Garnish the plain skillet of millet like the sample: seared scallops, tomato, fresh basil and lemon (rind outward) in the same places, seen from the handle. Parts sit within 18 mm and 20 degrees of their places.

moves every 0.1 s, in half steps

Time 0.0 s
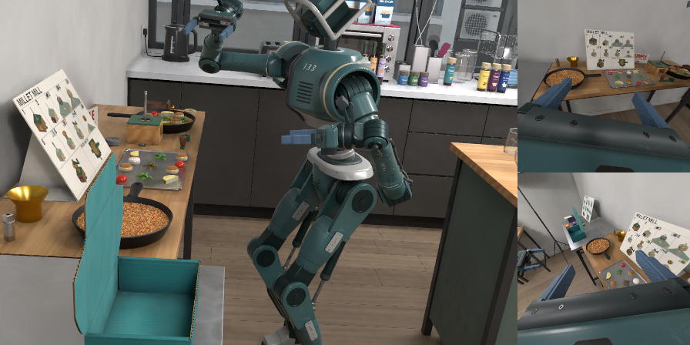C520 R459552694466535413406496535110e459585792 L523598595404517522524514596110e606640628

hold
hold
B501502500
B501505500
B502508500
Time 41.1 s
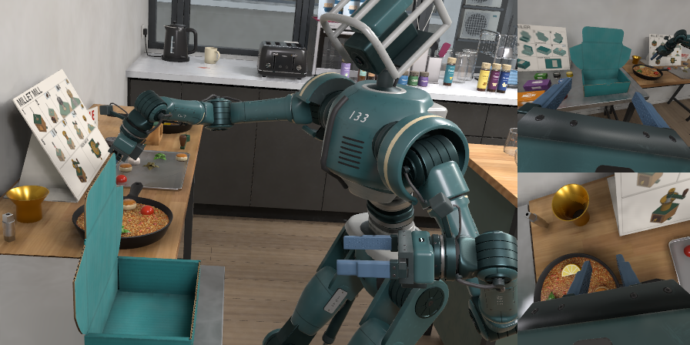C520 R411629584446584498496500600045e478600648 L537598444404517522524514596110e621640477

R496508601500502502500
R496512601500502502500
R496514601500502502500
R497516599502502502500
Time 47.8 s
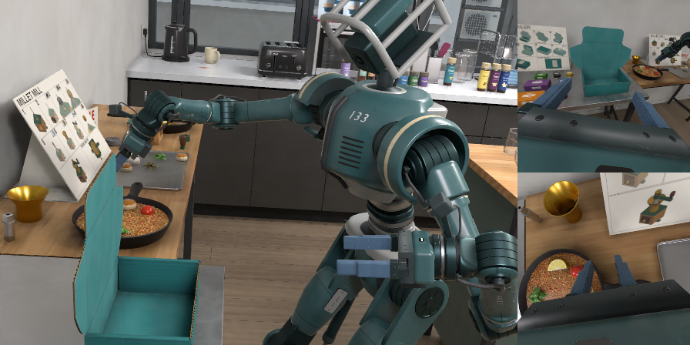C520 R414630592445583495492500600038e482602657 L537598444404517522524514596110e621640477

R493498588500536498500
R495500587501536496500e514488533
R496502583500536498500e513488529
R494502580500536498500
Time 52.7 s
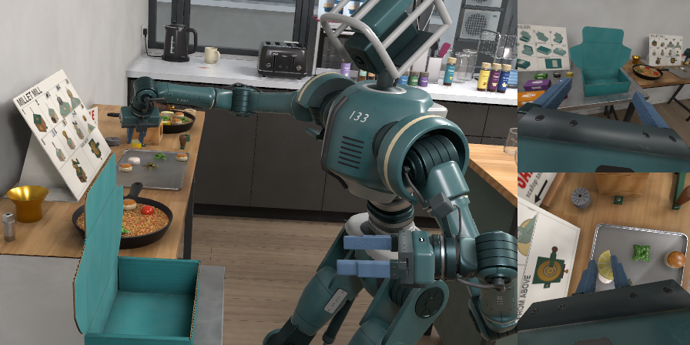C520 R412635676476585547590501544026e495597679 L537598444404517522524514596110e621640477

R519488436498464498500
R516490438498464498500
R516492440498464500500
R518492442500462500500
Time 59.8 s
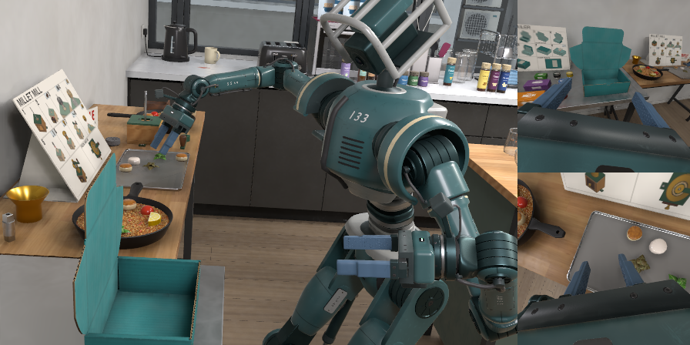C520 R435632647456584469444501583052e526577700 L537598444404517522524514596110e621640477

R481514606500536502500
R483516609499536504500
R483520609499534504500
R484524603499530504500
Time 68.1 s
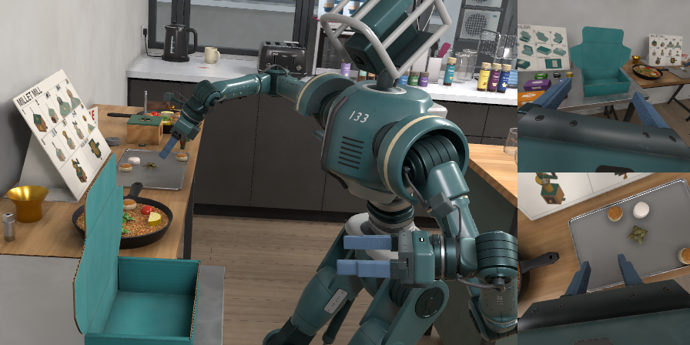C520 R440632642448586502505500600050e520581698 L537598444404517522524514596110e621640477

R513510609500534500500
R514514607500532500500
R514516607500530500500e547464509
R514520607502528500500
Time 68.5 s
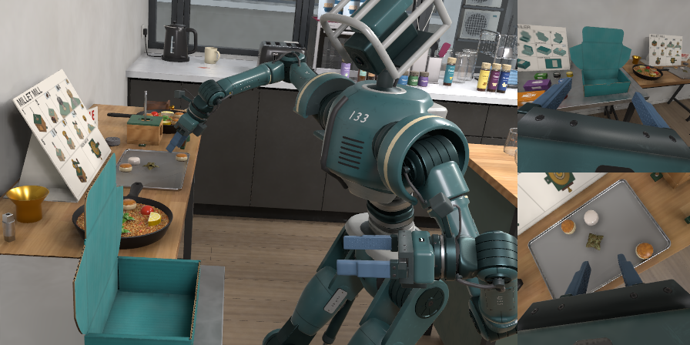C520 R444635669451585516532501595050e532571701 L537598444404517522524514596110e621640477

R512522596502524500500
R510528582502520500500
R508528561500514502500
R505526538500510500500
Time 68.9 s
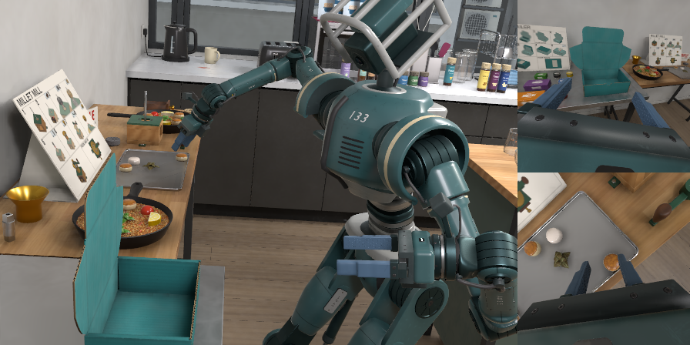C520 R446641687453585524546501589050e537567701 L537598444404517522524514596110e621640477

R503522517502506500500
R501514506
R500504500500500500500
hold
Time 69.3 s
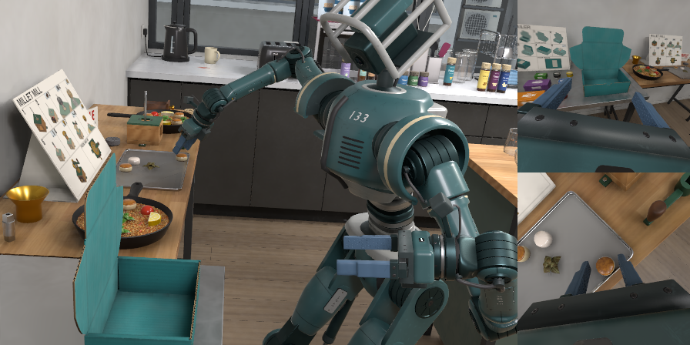C520 R446644690454585526549500587050e536567701 L537598444404517522524514596110e621640477

hold
R500510500
R500520500
R500522500
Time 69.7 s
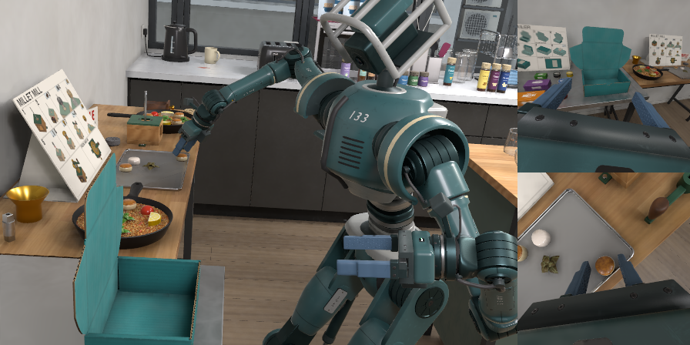C520 R446646690454585526549500587050e535568701 L537598444404517522524514596110e621640477

R500516500
R500508500
hold
hold
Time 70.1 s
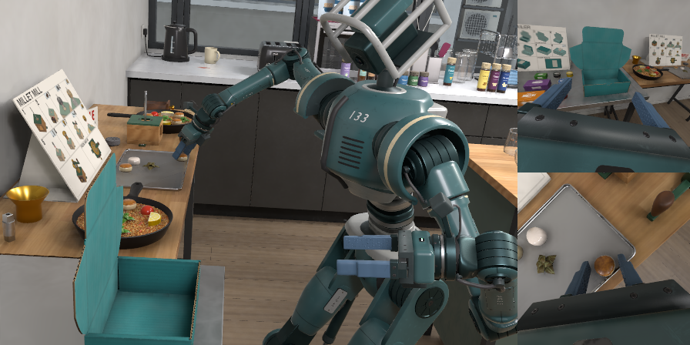C520 R446649689454585526549500587050e534568701 L537598444404517522524514596110e621640477

R500500500500500500482
hold
hold
hold
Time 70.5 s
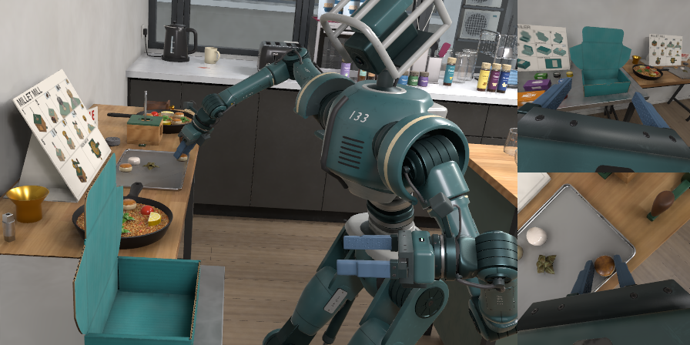C520 R446649689454585526549500587036e534568701 L537598444404517522524514596110e621640477

hold
hold
R500482500
R501460496
R500444471500494500500
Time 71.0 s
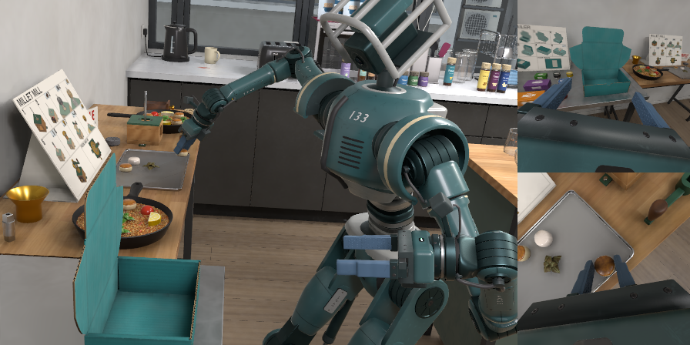C520 R447643689453585525548500588036e536567701 L537598444404517522524514596110e621640477

R498440438498486498500
R497452414498482498500
R495468399498480498500
R497480393498478498500
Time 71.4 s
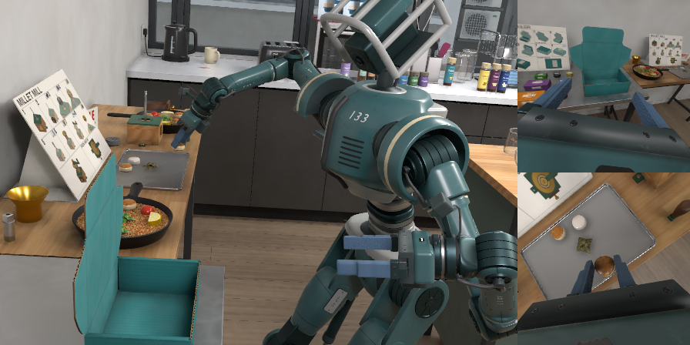C520 R446634672452586519538500593036e534569701 L537598444404517522524514596110e621640477

R497484389498474498500
R495488389500474498500
R495490389500472498500
R495492391500472498500
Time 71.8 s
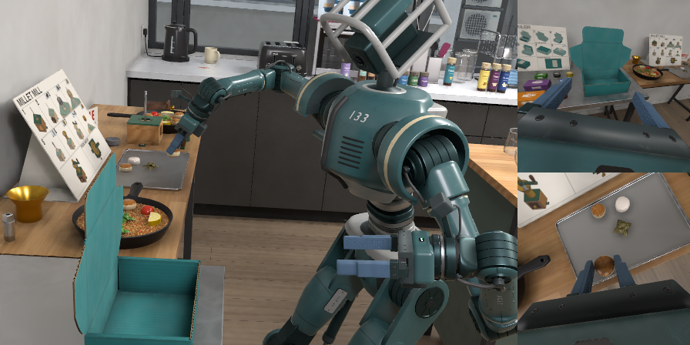C520 R445631645451587508516500599036e522579699 L537598444404517522524514596110e621640477

R497492389498470498500
R498494387498470500500
R495494389500470500500e430554452
R495496389500468500500
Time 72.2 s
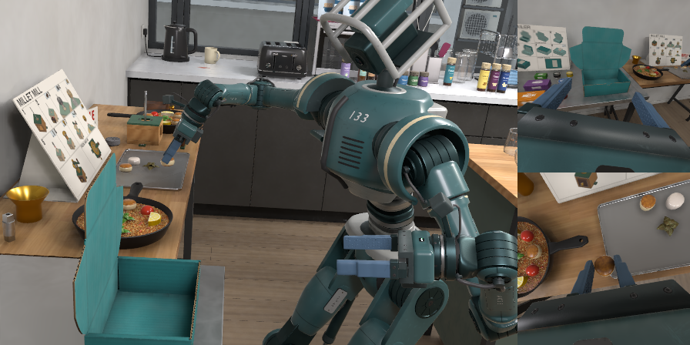C520 R444629620451587496493500600036e507593690 L537598444404517522524514596110e621640477

R495494389500468500500
R497498389500470500500
R497498389500470502500
R498498387498470502500
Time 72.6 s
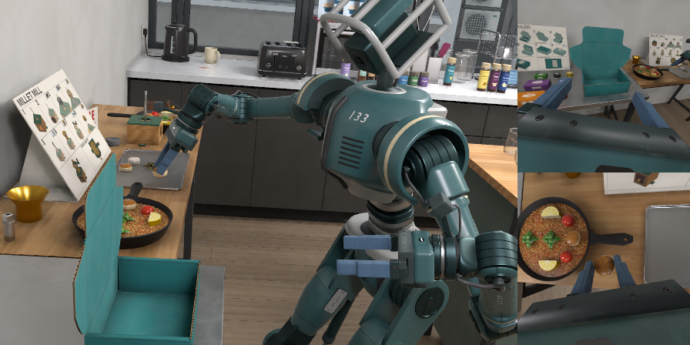C520 R443628599452587486472500596036e493602675 L537598444404517522524514596110e621640477

R498500387498470502500
R497502389497472504500
R497504391497474504500
R497506391498474502500
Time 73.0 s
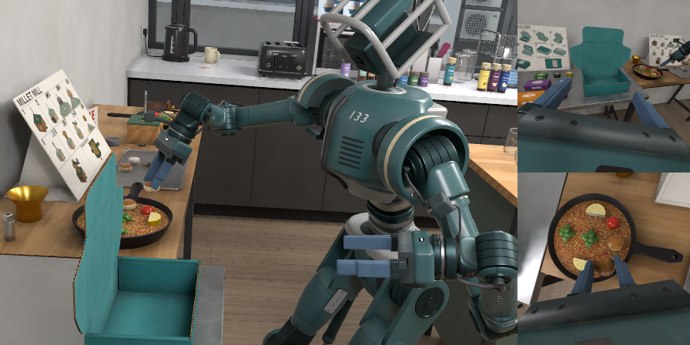C520 R442629571456586474450500586036e483606657 L537598444404517522524514596110e621640477

R497508391500476502500
R498518396497480504500
R497526404497482504500
R497540432498486502500
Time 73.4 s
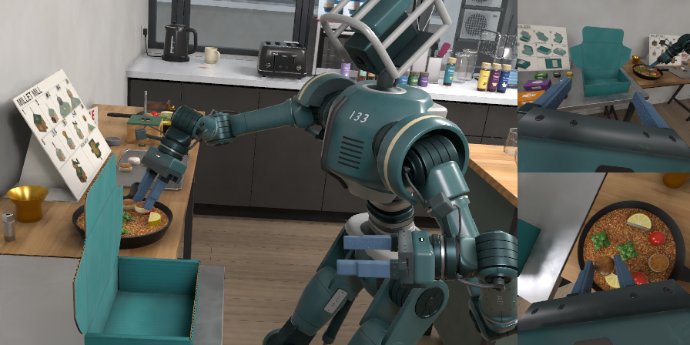C520 R442634549459585467437500578036e478609639 L537598444404517522524514596110e621640477

R500548461498490502500
R501544486
R500530498
R500516502
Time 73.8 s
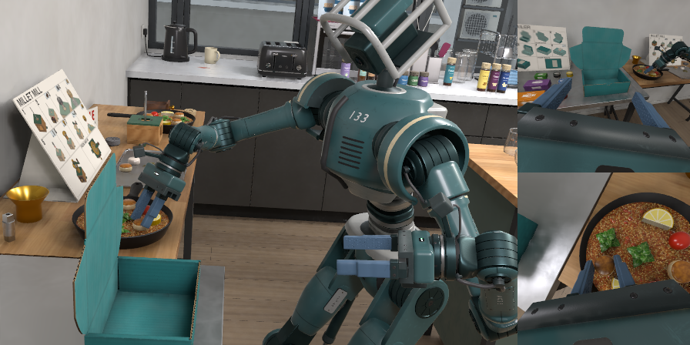C520 R442642546460585465435500576036e480613636 L537598444404517522524514596110e621640477

hold
hold
R500500500500500500514
R500500500500500500507
hold
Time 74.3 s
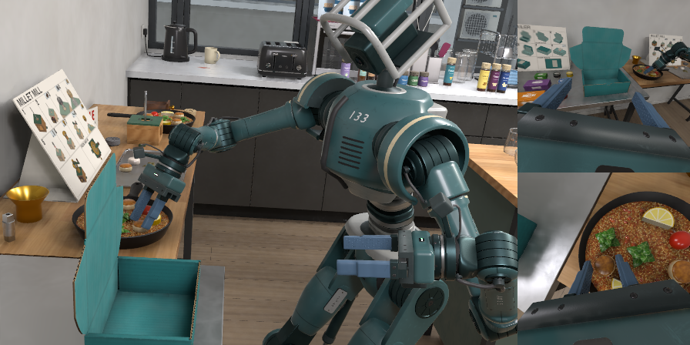C520 R442642546460585465435500576047e480613637 L537598444404517522524514596110e621640477

hold
hold
hold
R500480500
R497458505500502500500
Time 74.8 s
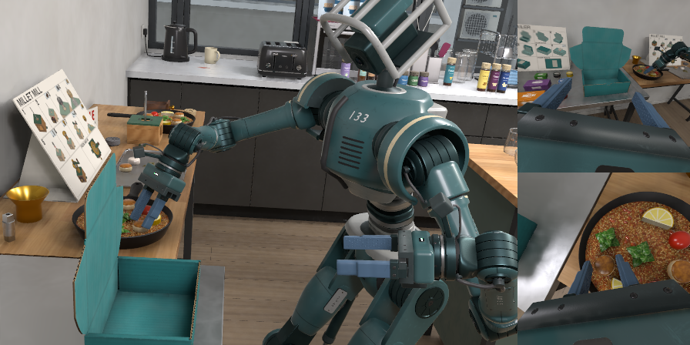C520 R442641546460585465435500576043e479612636 L537598444404517522524514596110e621640477

R490446531500506500500
R482444562500512498506
R473460586500516498500
R470480600502520498500
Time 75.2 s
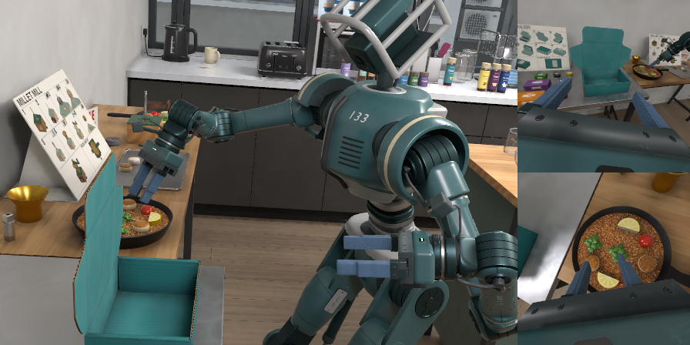C520 R438630558458585468441501581049e479607644 L537598444404517522524514596110e621640477

R467492606502522500500
R467498608500524500500
R467502608500526500500
R467504608500526500500
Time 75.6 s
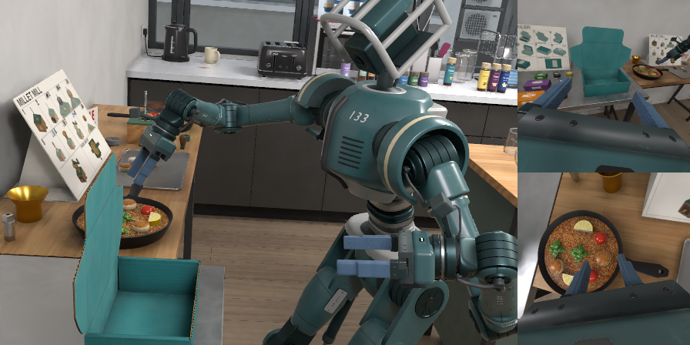C520 R432629578453585476455501589049e484605660 L537598444404517522524514596110e621640477

R467506606500526500500e532482565
R467508608500528502500
R466508610500528502500
R466510610502528502500
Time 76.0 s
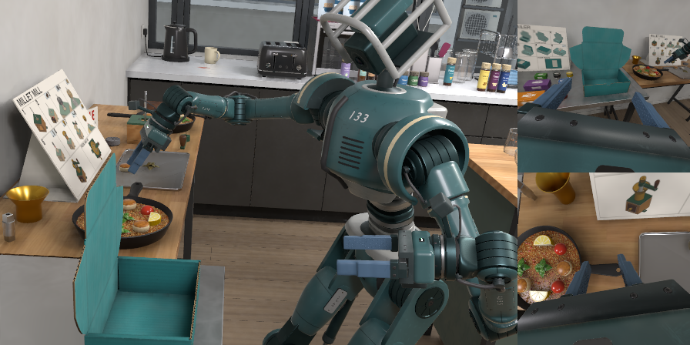C520 R424630605448584487476501597049e492602674 L537598444404517522524514596110e621640477

R466510610502528502500
R467512608500528502500
R467514608500526502500
R469518608502524502500
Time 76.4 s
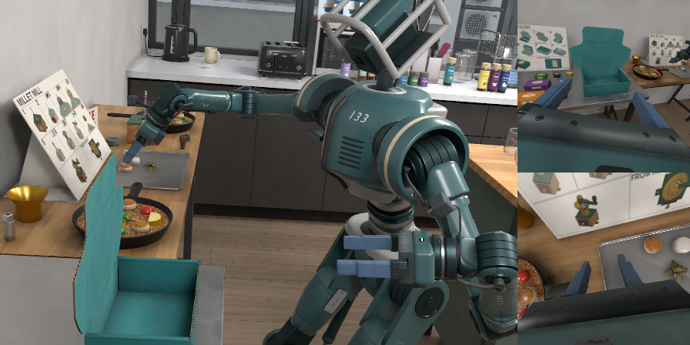C520 R417633626445584497495501600049e499599683 L537598444404517522524514596110e621640477

R469522604501522504500
R470526598499520504500
R474530582499516504500
R482532560502512502500
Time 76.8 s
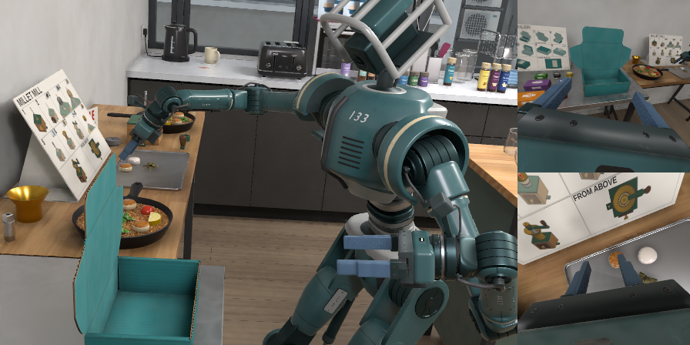C520 R410639650444582506512501599049e504597688 L537598444404517522524514596110e621640477

R491530537502508500500
R495524517
R497514505500502502500
hold
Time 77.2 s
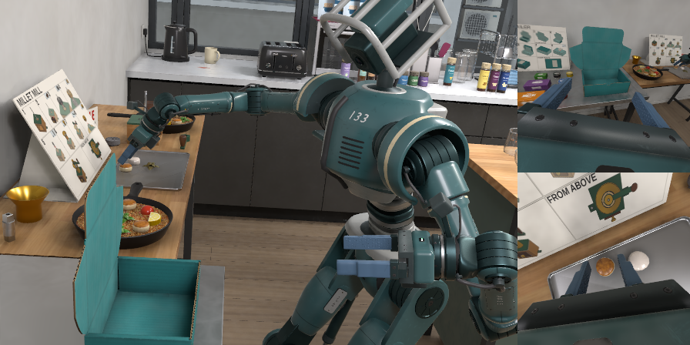C520 R408644656443582509516501599049e505598688 L537598444404517522524514596110e621640477

hold
hold
R498514500
R498528500
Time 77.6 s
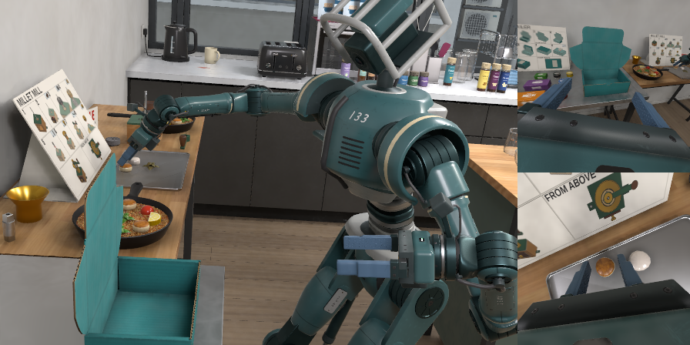C520 R408646655443582509516501599049e505598688 L537598444404517522524514596110e621640477

R498530500
R500522500
R500512500
hold
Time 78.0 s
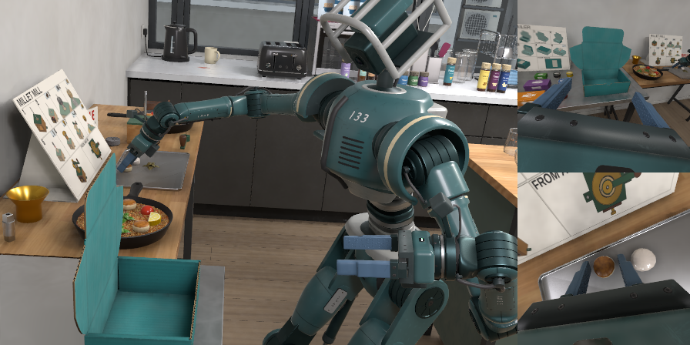C520 R408650656443582509516501599049e505599687 L537598444404517522524514596110e621640477

hold
R500500500500500498483
hold
hold
hold
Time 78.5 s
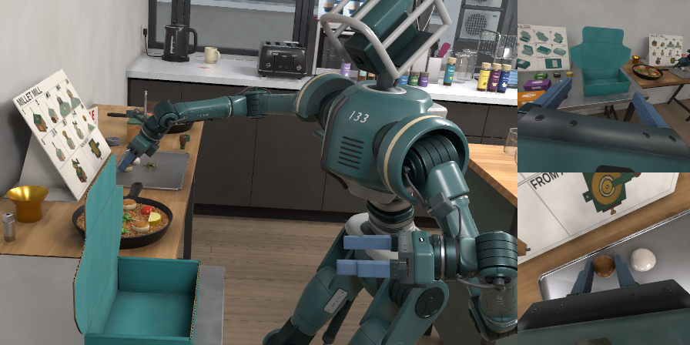C520 R408650656444582509516500599037e505600687 L537598444404517522524514596110e621640477

hold
hold
R500480498
R501460494
R503444476
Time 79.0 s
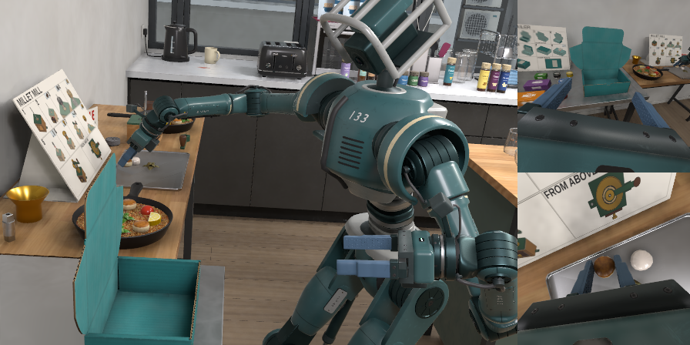C520 R408644654444582509516500599036e505599687 L537598444404517522524514596110e621640477

R503438452
R507448424e469502473
R508466408500500498500
R508478400
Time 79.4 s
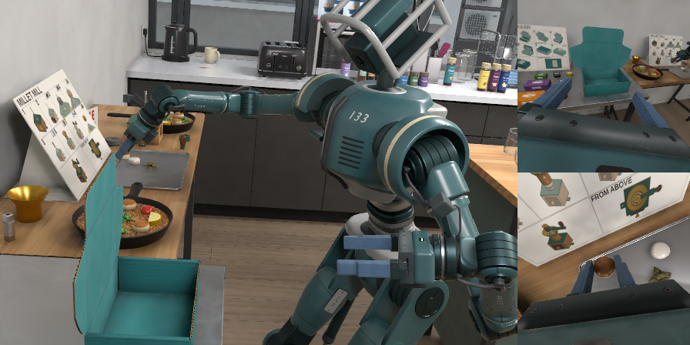C520 R409635640444582509516500599036e498599682 L537598444404517522524514596110e621640477

R508484398498500498500
R508486396
R508488396
R510492396
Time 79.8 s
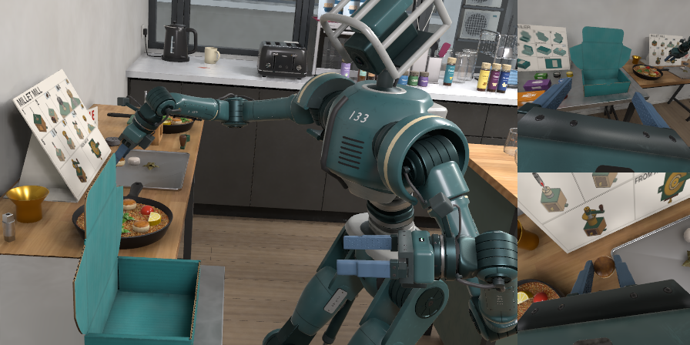C520 R411632617445583509516500599036e489603669 L537598444404517522524514596110e621640477

R510494396
R508494398500500498500
R508494396
R509498394
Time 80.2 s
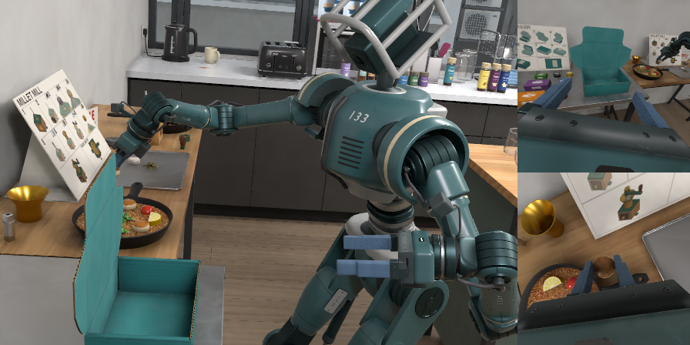C520 R413630591445583509516500599036e480605651 L537598444404517522524514596110e621640477

R508500396
R508500398500500502500e479484420
R510502398e483474423
R510504396e490482416
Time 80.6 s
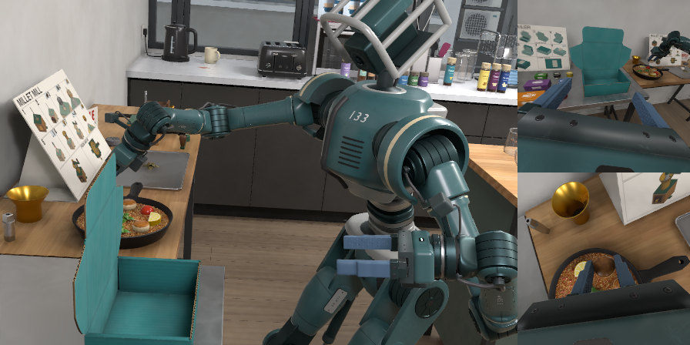C520 R415630569445583509517500599036e476602633 L537598444404517522524514596110e621640477

R508510396e495480413
R507520402500500502500e500482416
R507530412
R506542440500498502500
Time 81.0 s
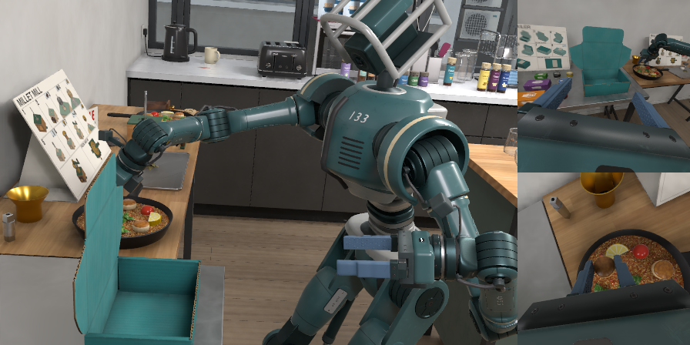C520 R417635548444582509516500599036e476599614 L537598444404517522524514596110e621640477

R504550468
R502544490
R500530498
R500514500
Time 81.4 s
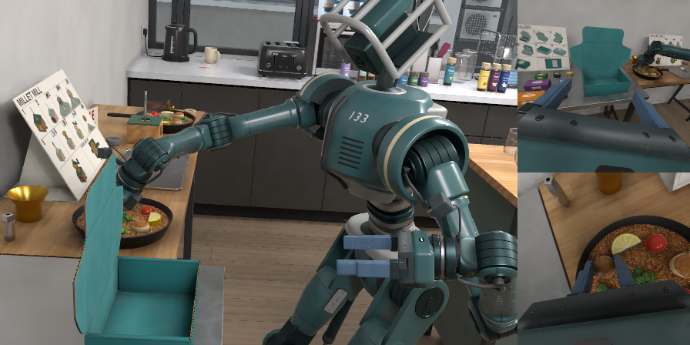C520 R417644546443582509516500599036e477603610 L537598444404517522524514596110e621640477

hold
hold
R500500500500502500514
R500500500500502500507
R500500500500500500500
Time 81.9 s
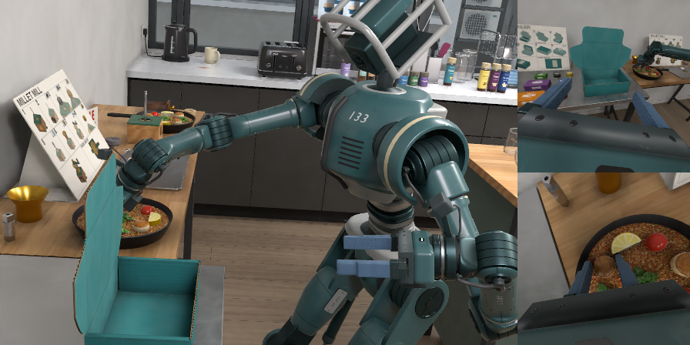C520 R417644546443582509517500599047e477603610 L537598444404517522524514596110e621640477

hold
R500496500
R500482500
R501460504
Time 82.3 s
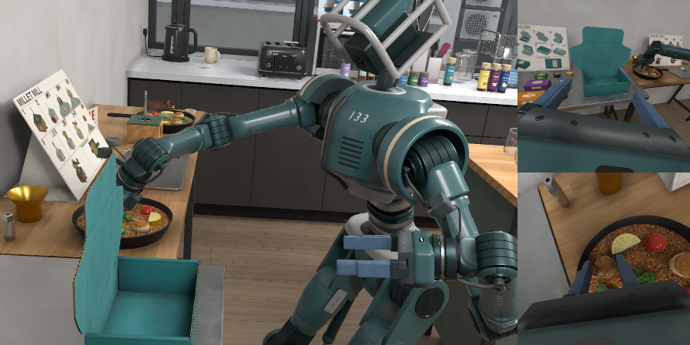C520 R417643546443582509516500599043e477603610 L537598444404517522524514596110e621640477

R506438520
R515422540500500498540
R520424563500500498540e485468566
R523432578500500498540e486462581
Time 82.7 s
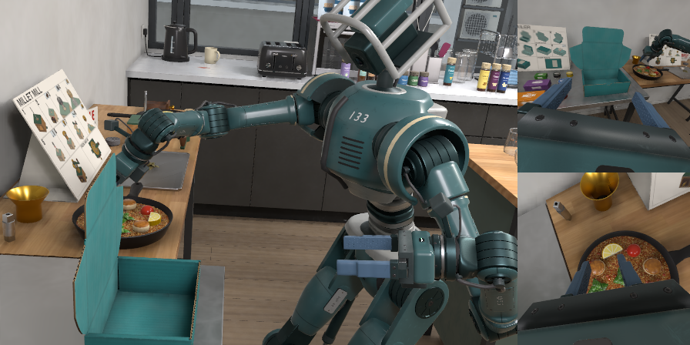C520 R420627554444582509516500599053e474597619 L537598444404517522524514596110e621640477

R526442585498500498540e493468588
R530444587499500496540e499476586
R531446592501498496539e506480585
R529448591e511470588
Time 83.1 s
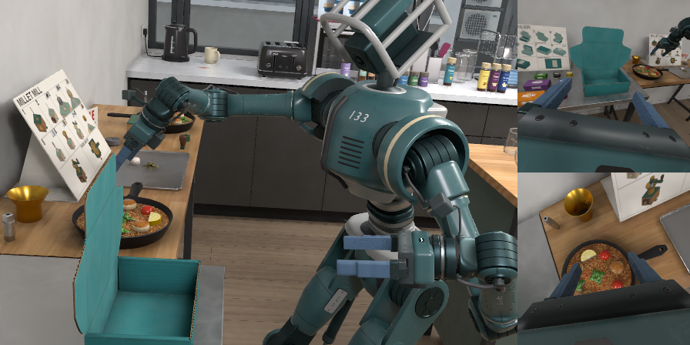C520 R426614573445583508515501599089e474591638 L537598444404517522524514596110e621640477

R529452591500500498500e517464589
R528454587e521462580
R524462574501500496500e523466570
R521470561e522476555
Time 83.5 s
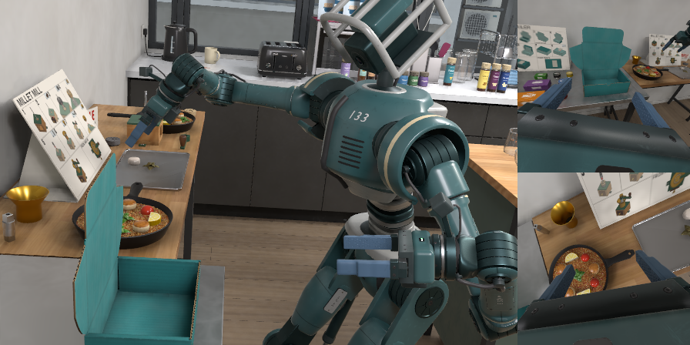C520 R431605590445583508515501599110e479583656 L537598444404517522524514596110e621640477

R514482542e517488536
R509488526
R504494513
hold
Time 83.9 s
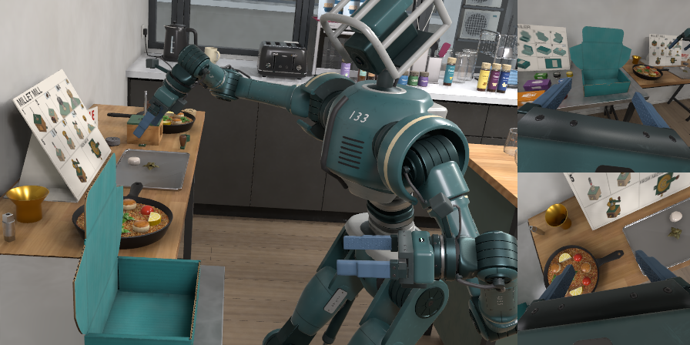C520 R434601598446584508515500599110e481581662 L537598444404517522524514596110e621640477

hold
R500500500
hold
hold
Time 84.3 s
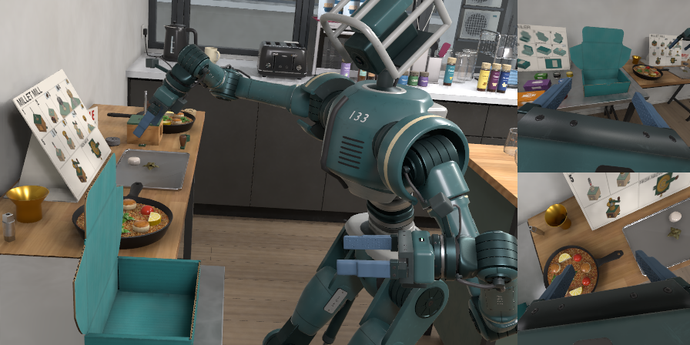C520 R434601598447584508515500599110e481581662 L537598444404517522524514596110e621640477

hold
hold
hold
hold
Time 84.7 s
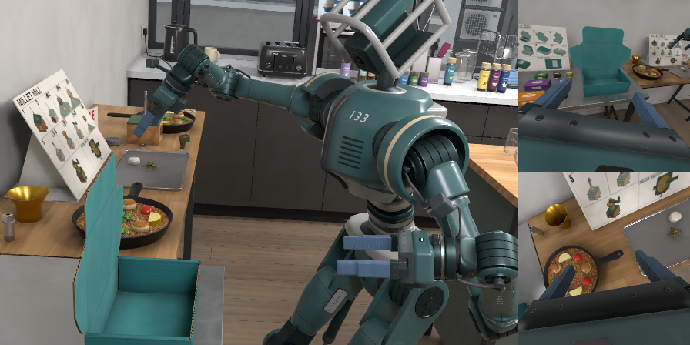C520 R434601598447584508515500599110e481581662 L537598444404517522524514596110e621640477

done
